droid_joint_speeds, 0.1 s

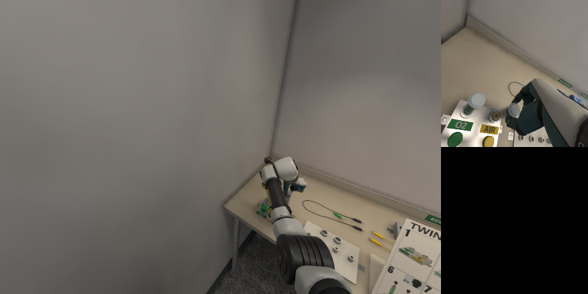R joints 56 -7 39 -33 -74 56, 686 -232 155, -1 1 -100, 67 -74 -1, 13, tips 15 27 124, 15 65 125, 7 45 63, -10 43 56, -22 42 51. Torso joints 439. Base. Camera 84 10 719, 86 12 -49, 14 -99 0

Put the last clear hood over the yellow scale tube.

[0.00, 0.00, 0.00, 0.00, 0.00, 0.00, 1.00, -0.013, -0.087, 0.016, -0.012, 0.080, 0.020, 0.000, 0.004, 0.013, 0.001, -0.002, 0.011, 0.000, 0.000, 0.000, 0.000, 0.000, 0.000, 0.00]
